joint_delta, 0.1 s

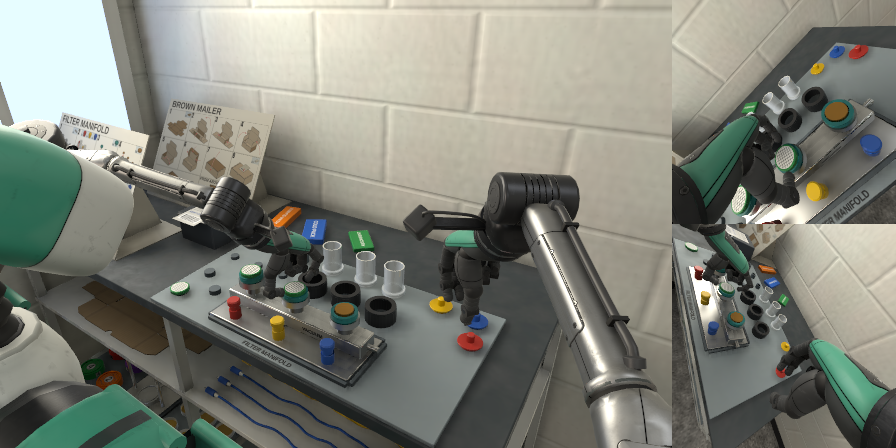R joints 132 74 -103 108 109 -68 -7, 493 -259 186, 1 0 -100, 75 66 0, 34, tips 15 22 124, 24 71 126, 6 72 125, -10 40 66, -22 39 60. L joints 123 37 -106 117 70 -69 77, 496 39 89, 0 1 -100, -99 15 0, 30, tips 16 -15 107, 16 -78 108, 7 -43 70, -10 -40 61, -22 -39 55. Torso joints 219. Base. Camera -7 -434 564, 71 54 -45, 59 -81 -2

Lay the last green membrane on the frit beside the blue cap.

R500500500500500500500499t500500500i500500500m500500500r500500500l500500500 L500500500500500500500501t500500500i500500500m500500503r500499503l501500502 B500500500
